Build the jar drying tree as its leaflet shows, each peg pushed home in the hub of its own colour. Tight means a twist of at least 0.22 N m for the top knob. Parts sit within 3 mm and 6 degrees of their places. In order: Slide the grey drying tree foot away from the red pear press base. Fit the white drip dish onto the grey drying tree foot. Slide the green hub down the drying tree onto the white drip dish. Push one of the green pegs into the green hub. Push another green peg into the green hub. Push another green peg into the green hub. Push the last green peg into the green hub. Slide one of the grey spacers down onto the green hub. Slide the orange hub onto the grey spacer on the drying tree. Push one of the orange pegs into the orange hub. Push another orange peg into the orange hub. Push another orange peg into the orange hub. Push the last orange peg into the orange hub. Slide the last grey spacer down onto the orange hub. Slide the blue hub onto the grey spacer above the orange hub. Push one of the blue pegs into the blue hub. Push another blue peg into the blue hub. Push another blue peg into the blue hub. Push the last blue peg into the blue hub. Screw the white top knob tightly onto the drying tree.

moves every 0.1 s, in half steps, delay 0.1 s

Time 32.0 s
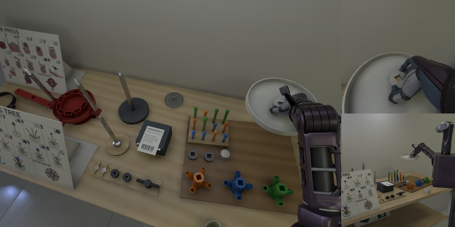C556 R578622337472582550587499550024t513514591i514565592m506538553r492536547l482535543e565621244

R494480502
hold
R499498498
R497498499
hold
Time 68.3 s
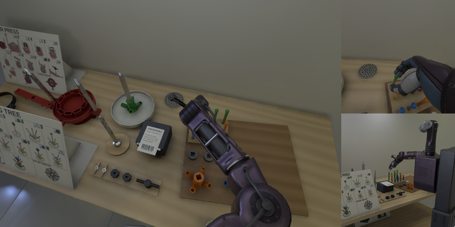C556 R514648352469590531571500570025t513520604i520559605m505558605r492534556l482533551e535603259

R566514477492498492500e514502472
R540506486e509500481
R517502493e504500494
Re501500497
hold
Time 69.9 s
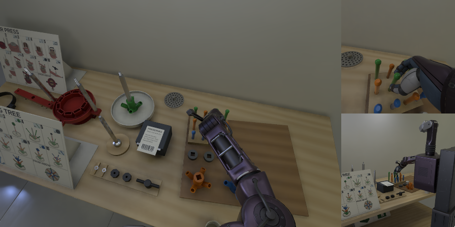C556 R527663347473593526570500571025t513520604i520559605m505558605r492534556l482533551e537608254

Rt500504500i500496500m500496500
hold
Rt500504500m500495500
Rt500504500i500496500m500495500
Ri500496500m500495500
Rt500503500i500496500m500495500
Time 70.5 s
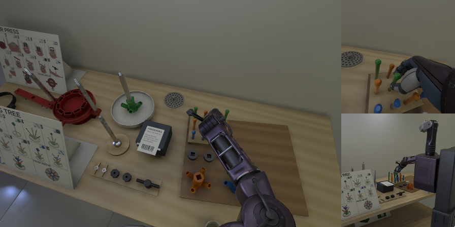C556 R527663347473593526570500571016t513525604i520554605m505553605r492534556l482533551e537608254

Rt500503500i500496500m500495500
Rt500503500i500496500m500495500
Rt500504500i500496500m500495500
Rt500499500i500496500m500500499
Rm500501499
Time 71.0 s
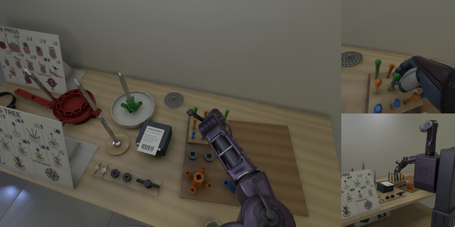C556 R527663347473593526570500571007t513528605i520549605m505547606r492534556l482533551e537608254

Rt500506498i499499499m500497498r500500499l500500499
Rt501512497i499498499m500494499r500500497l500500498
Rt500509498i499499499m500495499
Rt500508498i500497499m499495498l501500498
Rt500508497m499494497r500500498l501500498
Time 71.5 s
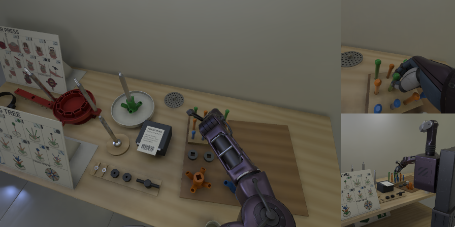C556 R527663347473593526570500571006t513529604i520548605m506547606r492534554l482533549e537608254

Rr500500498
Ri499497499r500500498l500500498
hold
Rr500500498l500500498
R497486499
R497460499
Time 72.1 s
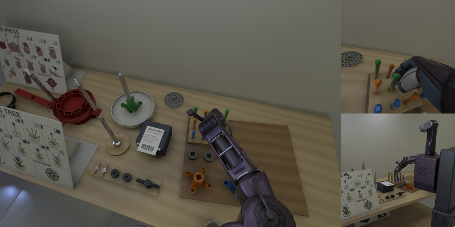C556 R527663347473593526570500571006t513528604i520547605m505547605r492533550l482533546e537608254

R499428498t501509498r500501498l500501499
R497402499
R497386499e501460493
R497380499e500456496
R483392496503496497500t501508498r500501499l500501499
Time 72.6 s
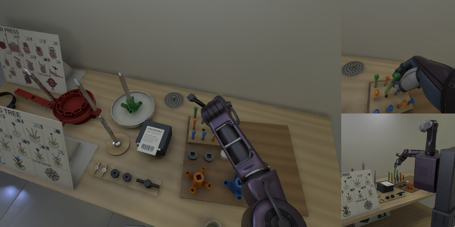C556 R527641347473593526570500571005t513529604i520548605m505546605r492534548l482534544e538602252

R455414497510488494500
R427440496518480490500
R407470495523476488500r499501499
R400494494526474485500
R398500495526472485500
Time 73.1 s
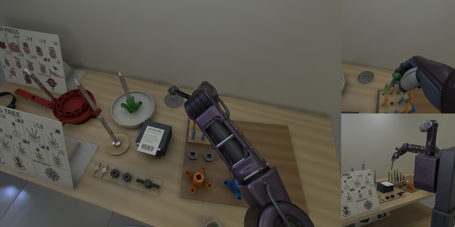C556 R512625347476591535559485579005t514529605i520548605m505546605r492536547l482535543e538597252

R398508495527472487500e496510510
R398520495527472487500e494514516
R398534495527472487500e488522524
R396546494527472487500
R398552495525472487500t499507498m500494497
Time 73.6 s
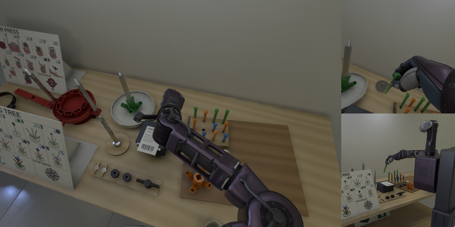C556 R487630346477583550535459584005t514529605i520548605m505546605r491536547l482535543e537600255

R398552495525472487500
R398554495527472487500
R398552495529472486500e465554541
R402554498527474487500t499509497m499494497e459550543
R406554503525474487500i499496499
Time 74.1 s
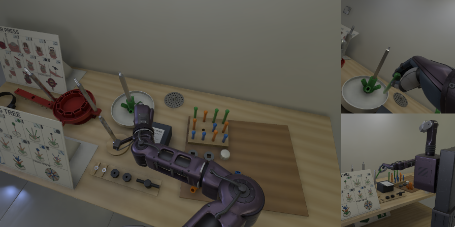C556 R461643346473573562509437577006t514529605i520548605m506546605r491536547l482535543e529613266

R427552511520480490500t499510496m499493496
R459546521511488495500i499495498l500500499
R483530522506496498500t500511497m499492496
R494514511
R498502501t500509498i500497499m499493497
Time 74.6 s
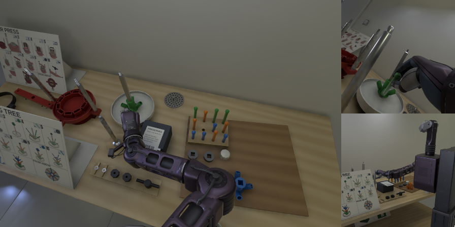C556 R448654350470567567496429570005t513529604i520548605m505546605r491536547l481535543e520624273

Rt499507498m499494497
hold
hold
Rl500500501
hold
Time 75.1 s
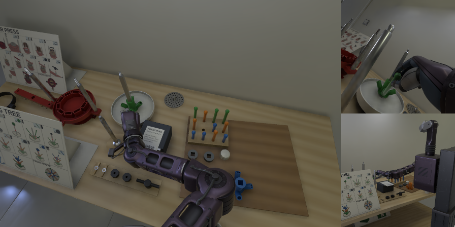C556 R448655350470567567496428570005t513529605i520548605m504545605r491536547l481535542e520624273

R498498501
hold
hold
hold
R499498498506502498500
R499500498511504495500
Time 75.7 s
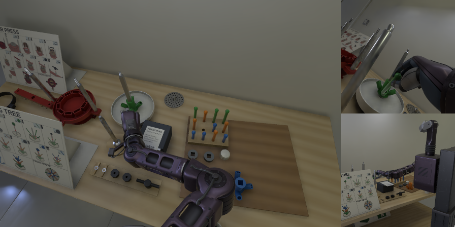C556 R448654350470567568496428570004t513529604i520548605m504544605r491536547l481535543e520624273

R499500498513504495500
R497500499513504495500
hold
hold
hold
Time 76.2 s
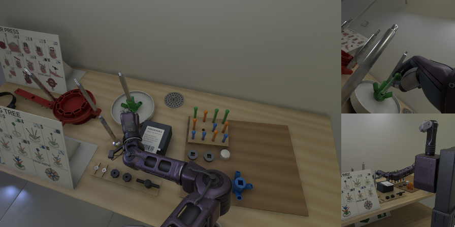C556 R448654350474562574495423563004t513529604i520548605m504544605r491536547l481535543e519627273

R499500498
hold
R499500498
R499502498
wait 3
R497500499501502497500
R498502501
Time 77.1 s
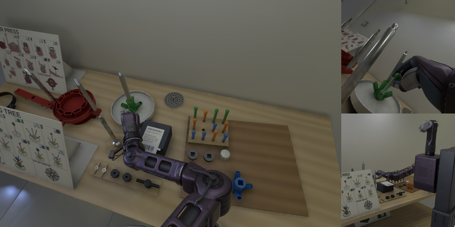C556 R449655350474562574495423563004t513529604i520548605m504544605r491536547l481535543e519627273

R497504503504502498500
R498506505e493502505
R496508506i499496499m501496498l501500500
R496506506501500497500
R496508506
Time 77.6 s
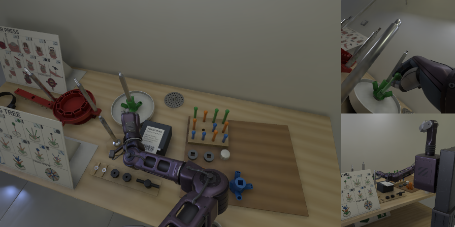C556 R448656352476561576495421562004t513529605i520548605m505545605r491536547l481535543e518628274

R499508507
R499508507500502500500
R496506506
R494506507500502500500t500509497
R494506507i499496498
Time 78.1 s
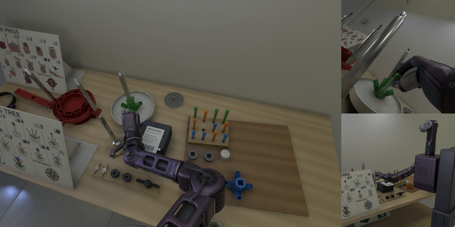C556 R448659354477561576495421562005t513529605i520548605m506545605r491536547l482535543e516629275

R496506506500502500500
R497508508i498495498
R497508508t500509497m499495497
R496508506
R498508505t500510497i499495498
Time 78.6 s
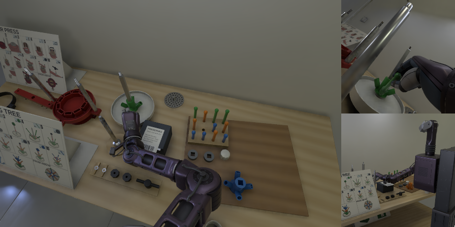C556 R448661356478561576496421562005t513529604i519548605m505545604r491536547l482535543e514631276

R497500499m500494497
R499498498t500511497i499494498
Rt500510497
Rm499495498
hold
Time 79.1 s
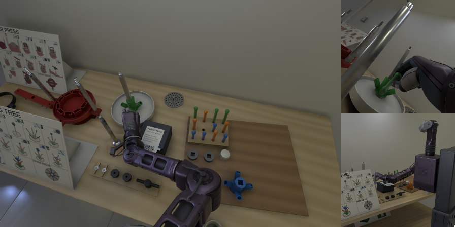C556 R448661356478561576496422562004t513529604i520548605m506545604r491536547l482535543e514631276

hold
Rt500509497i499494498
Rt500504499i500498499m500498499
Rt500499500i500501500m500501500
Rt500497500i500503500m500503500
Rt500495500i500504500m500505500
Rt500494500i500506500m500510500r500499502l500499502
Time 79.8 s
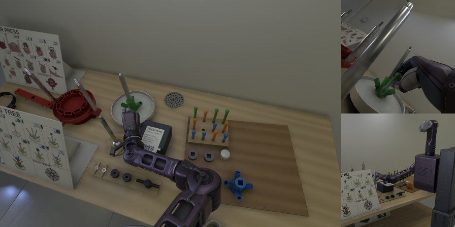C556 R448661356478561576496422562008t513527604i520550605m505546604r491536547l482535543e514631276

Rt500496500i500504500r501497503l500499503
Rt500499500m501505501r500499505
Rt500499500i500502500m501504501l501498503
R500486485t500496500i500505500m500506501r500500502l501498503
R504466468500502500500t500498500i500502500m500502500r500500502
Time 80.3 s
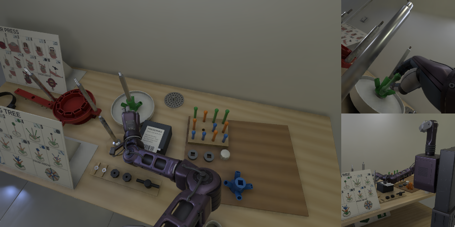C556 R448661356478561576496422562020t513523604i520555605m505556605r491534552l482533547e514631276

R525448466493508505500t500498500i500502500m500502500
R550438475485514511500r500500502l500500501
R569436493478520516500r500500502e546444476
R578444504475522517500e541438479
R581450512472524516500l500501501
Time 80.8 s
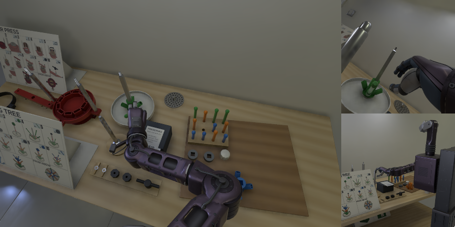C556 R459647351480568571509429570025t513520604i520558605m505559605r492534555l482532549e523623271

R582450514472524516500
R582448515473524518500
R582450515473524518500
R582452515471524519500e518448482
R582452514472524516500
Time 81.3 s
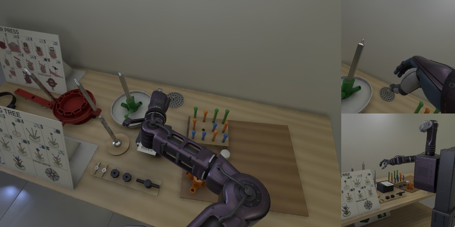C556 R481636354482581556534451580025t513520604i520558605m505559605r492534555l482533550e530610265

R584462515472524516500
R582482514472524516500
R582514514473524518500
R579552513475524517500
R575576514474522515500
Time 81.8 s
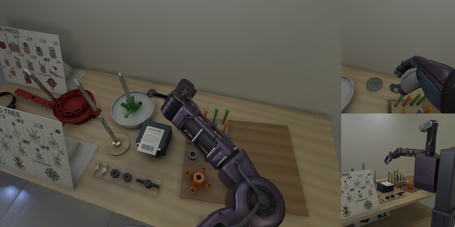C556 R502633358478589539557479579025t513520604i520558605m505559605r492534555l482533550e532602263

R571582514476522514500e492512512
R561570511481518512500
R546550507486514508500
R525528503491508504500
R506508500
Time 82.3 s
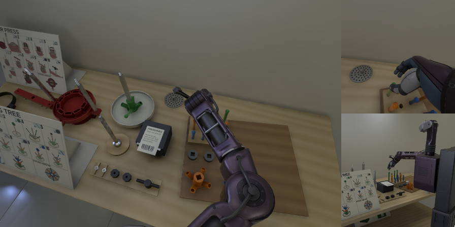C556 R518650360473593527570499572025t513520604i520558605m505559605r492534555l482533550e531605265

R499500498
hold
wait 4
R495496498
hold
hold
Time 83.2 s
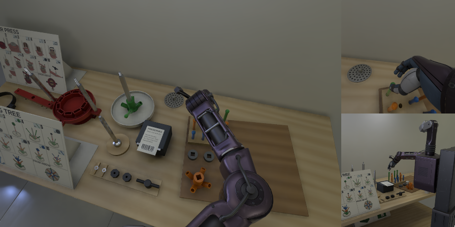C556 R518651360474593526570500571025t513520604i520558605m505559605r492534555l482533550e530606266

hold
R497514497
R497530497
R497544497
R497546499
R497542499
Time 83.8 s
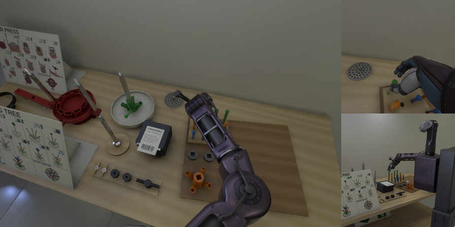C556 R518656360474593526570500571025t513520604i520558605m505559605r492534555l482533550e530608266

R497530499
R497514499
hold
hold
Rt500505500i500495500m500495500
hold
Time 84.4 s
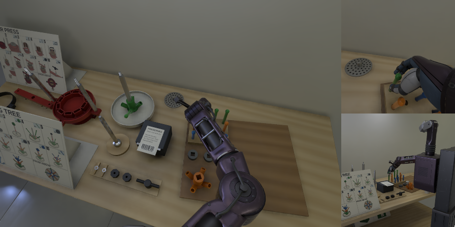C556 R518663360474593526570500571025t513520604i520558605m505559605r492534555l482533550e529611267

Ri500495500m500494500
Rt500504500i500495500m500494500
Rt500504500i500495500m500494500
Rt500504500i500495500m500494500
Rt500504500i500495500m500494500
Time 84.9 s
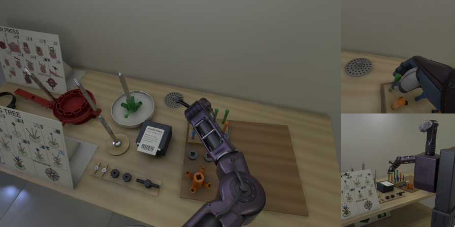C556 R518663360474593526570500571011t513527604i520551605m505550606r492534555l482533550e529611267

Rt500499500i500495500m500499499
Ri500494500
Rt500504499i500499500m500496499
Rt500510497i499498498m500494498r500500499l501500499
Rt501514496i499497497m499492497r500500497l501500498
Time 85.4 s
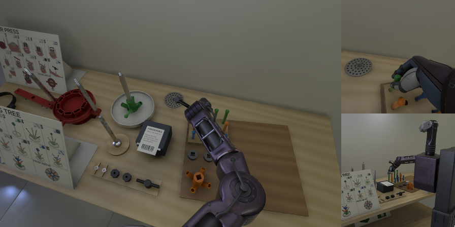C556 R518663360474593526570500571007t513526605i520544606m506548605r492534555l482533550e529611266

Rt500511497i499498498m499493497
Rt500508498i500499500m499494498l501500498
Rt500509498m500493497r500500498l500500498
Rr500500498
Rr500500498l500500498
Ri499498499r500500498
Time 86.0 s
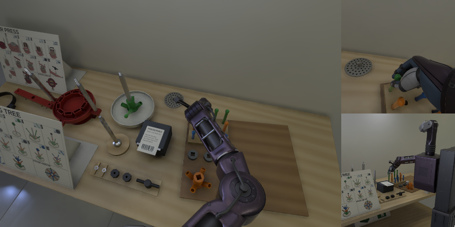C556 R518663360474593526570500571005t514529605i520544605m506547606r492534551l482533546e529611266

R497486499
R497464499501500502500t499509497r500501498l500501498
R500448504503502507500
R504448514506506519500
R507462521508510529500
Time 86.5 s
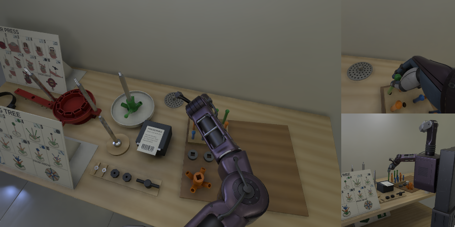C556 R518655361471591528571501570004t513529605i519544605m506547606r492535549l482534544e530609266

R508478525509512533500i500499499r500501499l500501499
R508492525512512534500m499492496
R506496526512512534500e493508505
R506494526512512534500t499510497e491508510
R506494526510512535500t498508497i500499500
